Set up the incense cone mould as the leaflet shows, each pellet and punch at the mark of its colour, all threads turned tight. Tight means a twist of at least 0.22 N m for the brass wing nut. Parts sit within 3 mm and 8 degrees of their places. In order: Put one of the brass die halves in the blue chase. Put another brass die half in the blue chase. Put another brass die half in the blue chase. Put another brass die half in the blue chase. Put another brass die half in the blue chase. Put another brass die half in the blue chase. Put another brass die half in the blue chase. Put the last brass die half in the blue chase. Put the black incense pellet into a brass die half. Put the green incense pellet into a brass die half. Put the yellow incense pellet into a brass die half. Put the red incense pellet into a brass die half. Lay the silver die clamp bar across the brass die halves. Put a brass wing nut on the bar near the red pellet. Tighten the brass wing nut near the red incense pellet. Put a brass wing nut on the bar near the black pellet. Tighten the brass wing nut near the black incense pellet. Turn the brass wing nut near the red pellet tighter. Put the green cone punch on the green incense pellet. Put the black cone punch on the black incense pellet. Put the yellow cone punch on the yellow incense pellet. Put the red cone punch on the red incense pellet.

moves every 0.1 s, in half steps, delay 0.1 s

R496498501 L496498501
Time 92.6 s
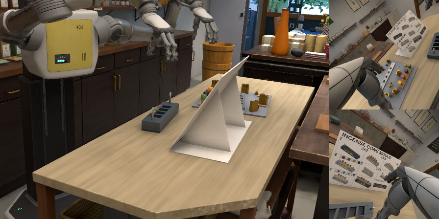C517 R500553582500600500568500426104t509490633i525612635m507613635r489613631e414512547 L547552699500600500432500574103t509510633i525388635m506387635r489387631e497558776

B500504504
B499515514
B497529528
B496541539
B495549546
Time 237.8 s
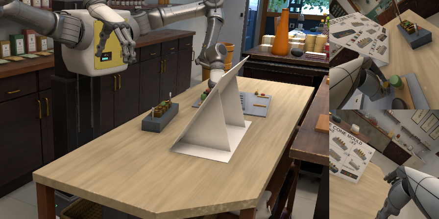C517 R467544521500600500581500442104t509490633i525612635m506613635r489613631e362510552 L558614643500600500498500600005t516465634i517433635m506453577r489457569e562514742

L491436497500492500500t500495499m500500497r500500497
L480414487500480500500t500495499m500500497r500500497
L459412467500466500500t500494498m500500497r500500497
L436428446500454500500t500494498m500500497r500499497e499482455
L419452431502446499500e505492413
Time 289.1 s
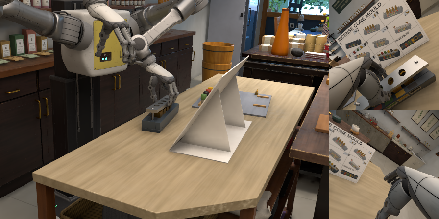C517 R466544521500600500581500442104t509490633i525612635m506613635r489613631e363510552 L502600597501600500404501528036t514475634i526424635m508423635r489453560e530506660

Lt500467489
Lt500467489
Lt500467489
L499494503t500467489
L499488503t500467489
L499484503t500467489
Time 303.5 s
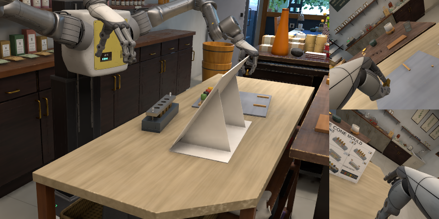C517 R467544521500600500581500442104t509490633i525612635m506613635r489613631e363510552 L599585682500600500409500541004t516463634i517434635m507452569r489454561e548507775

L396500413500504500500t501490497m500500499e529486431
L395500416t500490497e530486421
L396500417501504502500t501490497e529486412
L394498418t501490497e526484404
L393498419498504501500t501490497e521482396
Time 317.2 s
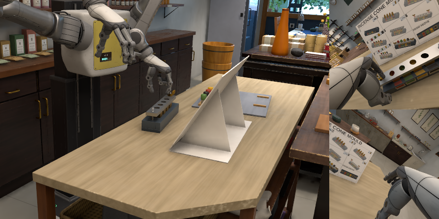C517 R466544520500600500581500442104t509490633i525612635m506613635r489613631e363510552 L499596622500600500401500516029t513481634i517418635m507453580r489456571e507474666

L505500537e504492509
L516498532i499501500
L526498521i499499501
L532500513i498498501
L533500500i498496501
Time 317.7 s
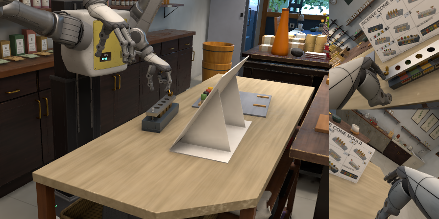C517 R466544521500600500581500442104t509490633i525612635m506613635r489613631e363510552 L500596629500600500401500516027t513481634i517423635m507453580r489456571e509472669

L531500489i498494501
L524500478i499493501
L512500471i500493500
L498500468i500494500
L486498471
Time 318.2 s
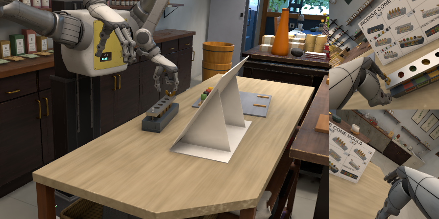C517 R467544521500600500581500442104t509490633i525612635m506613635r489613631e363510552 L507597625500600500401500516029t513481634i515418636m507453580r489456571e513474670

L474498479i501499500
L469498489i502502499
L466498503i502505499e476498485
L472496509i501507500e478496493
L484490508i501508500e488494500
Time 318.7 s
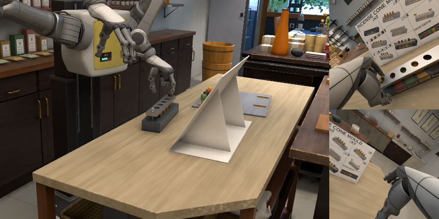C517 R467544520500600500581500442104t509490633i525612635m506613635r489613631e363510552 L501597620500600500401500515033t513481634i516411635m507453580r489456571e508475666

L495480503i500509500
L499468503i500508499
L501466504
L501478504
Li500498501
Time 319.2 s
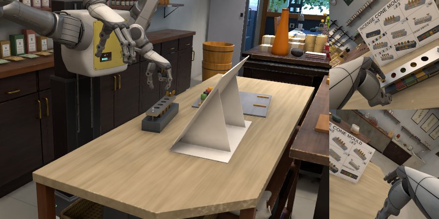C517 R467544521500600500581500442104t509490633i525612635m506613635r489613631e363510552 L499591621500600500401500516028t513481634i517421635m507453580r489456571e506471669

Li500497501
hold
L508496505t500498500i499503500
L528488513t501495500i500505500
L556484523i500506500
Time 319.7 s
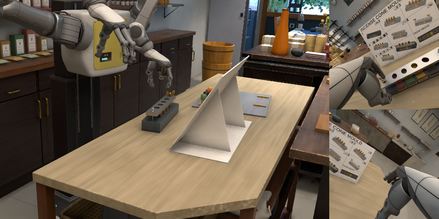C517 R466544520500600500581500442104t509490633i525612635m506613635r489613631e363510552 L500590621500600500401500516028t513481634i516419636m507453580r489456571e506470670

L585486535500498500500t501495500i500506500e555492552
L606492546t501496500e568498563
L616496553t501496500e599518583
L620498560i500505499e633548605
L620500567500498500500t500501500i500501500e637566623
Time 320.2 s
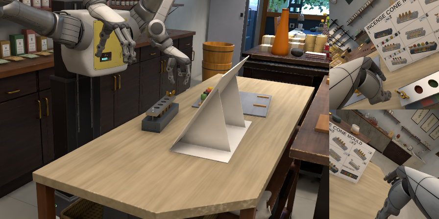C517 R467544521500600500581500442104t509490633i525612635m506613635r489613631e363510552 L522588629500600500401500515017t515474634i516426636m507453580r489456571e523470686

L618502571t500499500e610564629
L616500575499498498500e588564636
L611498578e570564641
L608498582499498498500e550562639
L604500590e531560640
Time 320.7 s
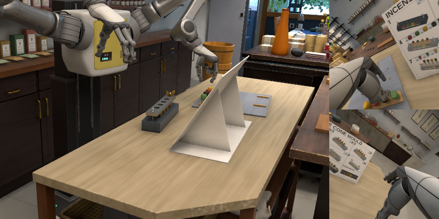C517 R467544521500600500581500442104t509490633i525612635m506613635r489613631e362510552 L553588648499600500401499514015t515472634i517427636m507453580r489456571e550485721

L593500599499498498500e515556641
L576504610e500558643
L557512620499498498500e486562640
L538530616
L522558596500498500500
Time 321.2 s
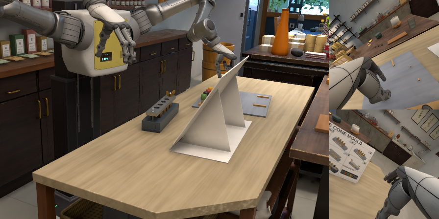C517 R467544521500600500581500442104t509490633i525612635m506613635r489613631e362510552 L575589674500600500401500513015t515472634i517427636m507453580r489456571e552500759

L510576563e501560542
L502572529
L501554509
L498526501
hold
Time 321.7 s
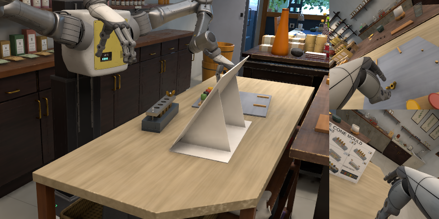C517 R467544521500600500581500442104t509490633i525612635m506613635r489613631e363510552 L578605688500600500401500512015t515472634i517427636m507453580r489456571e552513771

hold
hold
hold
hold
hold
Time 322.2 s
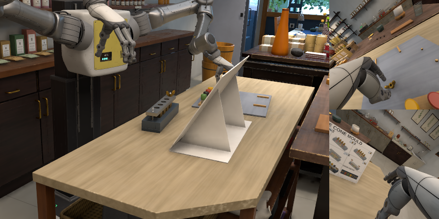C517 R467544521500600500581500442104t509490633i525612635m506613635r489613631e362510552 L578606688500600500401500512015t515472634i517427636m507453580r489456571e552513771

hold
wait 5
L505508497500498500500
L510518493
L510530493500498500500
L507534496
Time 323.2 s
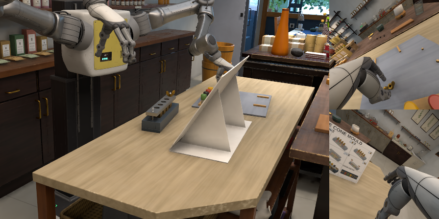C517 R467544521500600500581500442104t509490633i525612635m506613635r489613631e362510552 L579608687500600500401500511015t515472634i517427636m507453580r489456571e554514769

L503530501
L499520503
L498510501
L498502501
hold
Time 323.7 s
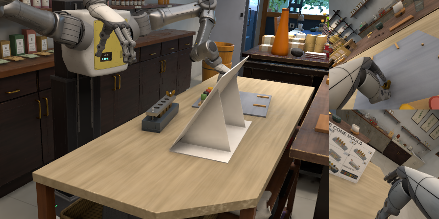C517 R467544521500600500581500442104t509490633i525612635m506613635r489613631e362510552 L580614687500600500401500511015t515472634i517427636m507453580r489456571e556518767

hold
Lt501497500i500504500
Lt501495500i500506500
hold
Lt501496500i501507499
Lt501496500
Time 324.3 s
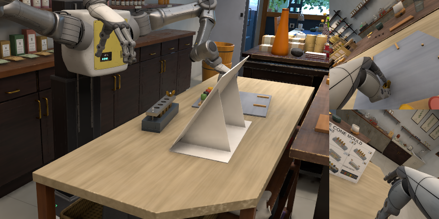C517 R467544521500600500581500442104t509490633i525612635m506613635r489613631e362510552 L580614687500600500401500511009t516468634i516431636m507453580r489456571e556518766

Lt500499500
Lt500496498i500507498m500500499r500500499
Lt500492497i501511497m500500496r500500497
L498488501t501490497i502511497
L498466501t500491498i501509498m500500497r500500497e492478505
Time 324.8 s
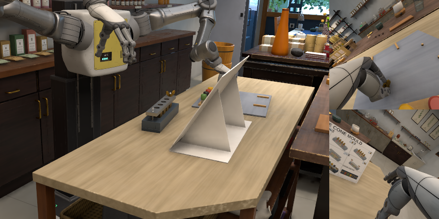C517 R467544521500600500581500442104t509490633i525612635m506613635r489613631e362510552 L580614687500600500401500511004t516465633i517435635m507453578r489456570e556518766

L496434498t500493498i501507498m500500497r500500497e485464510
L490406492t500494499i500506498m500500497r500500497e479454511
L479394475t500495499i501505498m500500497r500500497e483450499
L464398452t500494498i501506498m500500497r500499497e494448468
L447420430t500492498m500500497r500499497e510450434
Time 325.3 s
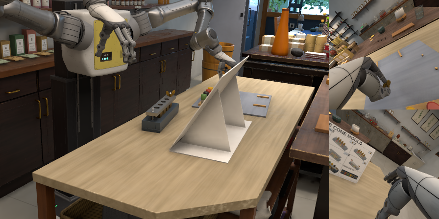C517 R467544521500600500581500442104t509490633i525612635m506613635r489613631e362510552 L578597684500600499401500511005t516466634i517436635m507453573r489456565e552509769

L432450411t500491497i501508497m500500497e521454400
L425476399t500490497i501509497m500500497r500499498
L422492395t500490497m500499498
L421496397500498500500t500490497m500499498r499499499e514476353
L422498398t500490497e502476353
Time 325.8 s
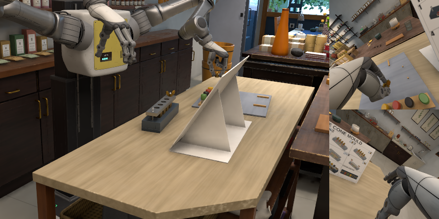C517 R467544521500600500581500442104t509490633i525612635m506613635r489613631e363510552 L562585661500600500401500511004t516465634i517436635m507452569r489454561e556499744

L422498398t500490497r500499499e490482356
L422498398t500490497e481490360
L422498398t500490497e471492364
L423498400t500490497e464496371
L423498400t500490497e455502376
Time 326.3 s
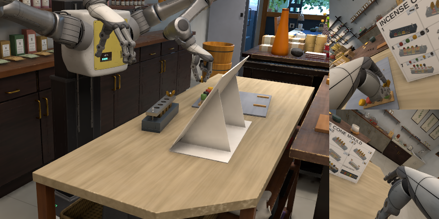C517 R467544520500600500581500442104t509490633i525612635m506613635r489613631e362510552 L542585634500600500400500510004t516465633i517436635m507452568r489453560e553494707

L423496400t500490498e450506382
L423496400t500490498e444512388
L422498398t500490497e439516392
L423498400t500490497e433520398
L425498399t500490497i502510497e428522404
